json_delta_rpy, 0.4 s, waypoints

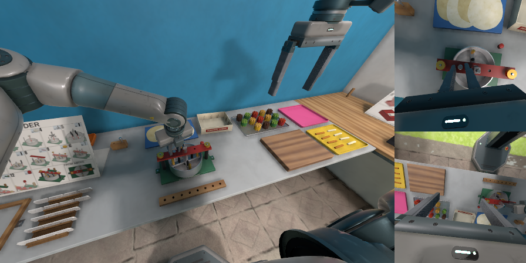R 442 -428 418, 0 0 -100, 0 100 0, 128. L 538 -34 134, 28 7 -96, 26 -97 0, 28. Base. Camera 135 -25 596, 72 -21 -67, -28 -96 0

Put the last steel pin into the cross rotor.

{"right": {"position": {"x": -0.2, "y": 0.1, "z": 0.2}, "rotation": {"roll": -0.1, "pitch": 0.0, "yaw": 0.0}}, "left": {"position": {"x": 12.4, "y": 15.4, "z": 52.1}, "rotation": {"roll": 0.0, "pitch": 0.8, "yaw": 0.0}}, "base": {"forward": -0.1, "left": -0.1, "turn_left": 0.0}}
